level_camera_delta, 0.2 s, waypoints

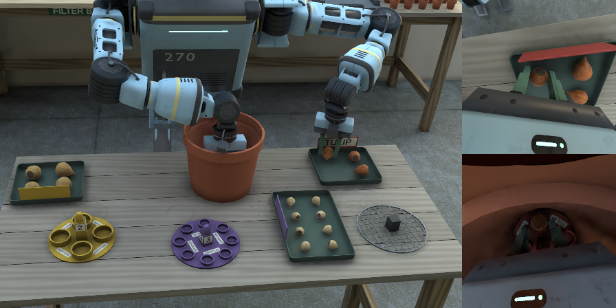R 33 964 1253, 3 98 -18, -99 0 -15, 39. L 354 985 1434, -2 100 -1, 97 2 -23, 35. Base. Camera 1780, 3 58 82, 100 -5 0

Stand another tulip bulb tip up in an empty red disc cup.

R505453504501500501500 L481454479497517513498 B500500500
